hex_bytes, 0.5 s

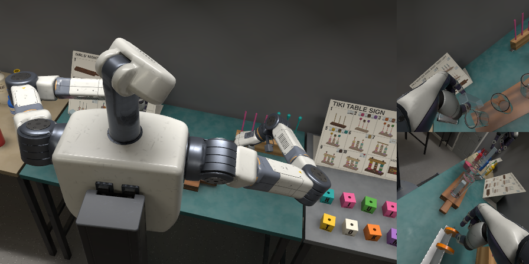R 254 1143 1008, 0 100 0, -98 0 21, 9, tips 15 30 124, 15 65 126, 7 43 74, -10 40 66, -22 39 60. L -140 983 1053, 0 100 0, -23 0 -97, 11, tips 15 -27 124, 15 -62 126, 7 -45 63, -10 -42 56, -22 -42 51. Base. Camera 1281, 5 71 70, 100 -7 0

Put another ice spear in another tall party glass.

800800800800800800E6E800800800800800800800800800800800800800800800AAD8C4825800800800FFF800800800800800800800800800800800800800800800800800800
